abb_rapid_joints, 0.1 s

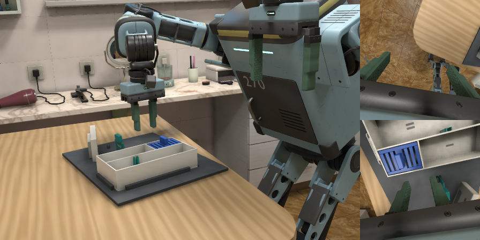R joints 135 19 -108 95 -74 77 -21, 499 -55 953, 0 0 -100, 100 6 0, 38. L joints 3 124 37 98 121 -94 27, 452 405 1133, 0 0 -100, 0 -100 0, 110. Torso joints 401. Base. Camera 926 882 1252, -48 -83 -27, -86 51 -4
T_ROB_R: MoveAbsJ [134.9,18.7,-108.1,94.9,-74.1,76.8,-21.5], vmax, fine, tool0;
T_ROB_R: g_MoveTo 38.2;
T_ROB_L: MoveAbsJ [3.0,123.6,37.5,97.8,121.3,-93.9,26.6], vmax, fine, tool0;
T_ROB_L: g_MoveTo 110.0;
Set_torso [401.2];
Set_base [0.0,0.0,0.0];

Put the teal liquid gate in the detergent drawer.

T_ROB_R: MoveAbsJ [134.4,22.0,-108.7,91.1,-74.0,78.1,-28.4], vmax, fine, tool0;
T_ROB_L: MoveAbsJ [2.9,123.6,37.4,97.8,121.3,-93.8,26.6], vmax, fine, tool0;
